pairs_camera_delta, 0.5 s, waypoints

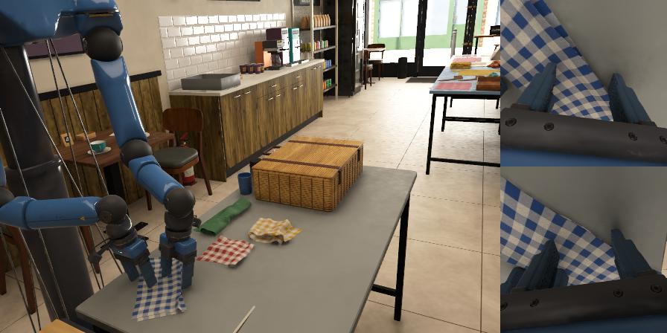R -298 310 1061, 24 90 37, -79 -4 61, 68. L -202 304 1052, -9 95 29, 81 24 -53, 68. Base. Camera 1451, -7 -94 -34

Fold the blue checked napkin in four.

R: position x=+2 y=-4 z=-5 rotation rx=+4.3 ry=+10.8 rz=+6.3 | L: position x=-3 y=-7 z=+0 rotation rx=-2.3 ry=+13.3 rz=+2.7 | base forward=+0 left=+0 turn_left=+0.0
